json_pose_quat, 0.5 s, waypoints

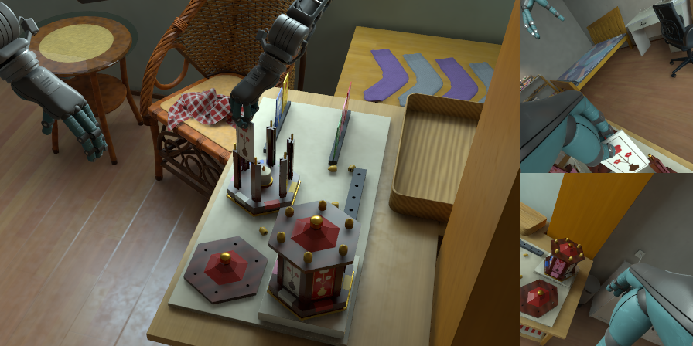R 501 -345 487, 1 -1 -100, 87 50 0, 96, tips 15 -12 123, 21 106 124, 4 106 125, -13 107 122. L 413 66 284, -1 -9 -100, -16 98 -9, 0, tips 14 -40 124, 23 -53 125, 5 -53 125, -10 -43 56. Base. Camera 1364 -538 1165, -60 41 -68, 57 82 -1
{"right": {"position": [0.501, -0.345, 0.487], "rotation": [0.004, 0.502, 0.865, -0.001], "gripper": 0.096, "thumb": [0.015, -0.012, 0.123], "index": [0.021, 0.106, 0.124], "middle": [0.004, 0.106, 0.125], "ring": [-0.013, 0.107, 0.122]}, "left": {"position": [0.413, 0.066, 0.284], "rotation": [0.007, 0.081, -0.996, 0.044], "gripper": 0.000, "thumb": [0.014, -0.040, 0.124], "index": [0.023, -0.053, 0.125], "middle": [0.005, -0.053, 0.125], "ring": [-0.010, -0.043, 0.056]}, "base": [0.000, 0.000, 0.000]}

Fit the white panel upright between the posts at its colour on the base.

{"left": {"position": [0.414, 0.066, 0.216], "rotation": [0.007, 0.077, -0.996, 0.044], "thumb": [0.015, -0.056, 0.118], "index": [0.022, -0.045, 0.123], "middle": [0.005, -0.045, 0.121]}}
